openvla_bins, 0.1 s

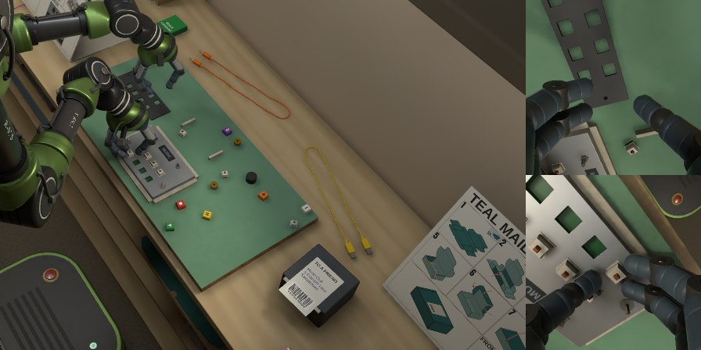R -305 -59 1455, -10 59 80, -99 -3 -11, 16, tips 0 -18 144, 12 17 146, -12 13 146. L -252 -219 1528, -10 59 80, 96 -15 24, 32, tips 0 25 146, 12 -24 146, -12 -24 147. Base. Camera 1215, 10 -59 -80

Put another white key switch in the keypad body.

128 127 126 128 128 128 42 128 128 128 128 128 128 128 132 128 128 128 128 128 128 128 66 128 128 128 128 128 128 128 128 128 128 128 128
